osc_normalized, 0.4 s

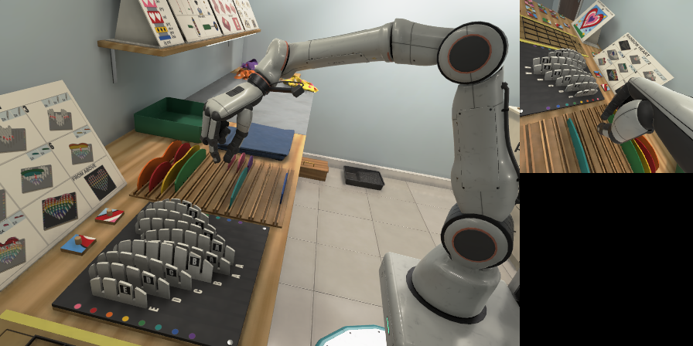R 652 -77 946, 7 9 -99, 70 70 11, 0, tips 21 51 177, 23 81 178, 9 62 105, -14 57 94, -31 55 85. Base. Camera 407 641 1302, 17 -87 -46, -96 -25 12

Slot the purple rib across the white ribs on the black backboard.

[-0.079, -0.416, 0.000, 0.000, 0.003, -0.438, 1.00, 0.000, 0.000, 0.000, 0.000, 0.000, 0.000, 0.000, 0.000, 0.000, 0.000, 0.000, 0.000, 0.000, 0.000, 0.000, 0.000, 0.000, 0.000]
